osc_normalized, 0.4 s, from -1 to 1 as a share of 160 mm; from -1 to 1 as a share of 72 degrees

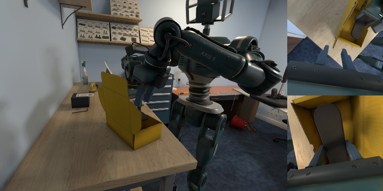R 475 -54 992, 0 1 -100, 100 2 0, 58. L 573 132 1122, -2 -38 -92, -98 -18 9, 36. Base. Camera 839 460 1267, -61 -74 -29, -78 62 5

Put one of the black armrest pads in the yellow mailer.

[0.008, 0.018, -0.335, 0.000, 0.000, 0.000, 0.07, 0.000, 0.000, 0.000, 0.000, 0.000, 0.000, 0.35, 0.000, 0.000, 0.000]
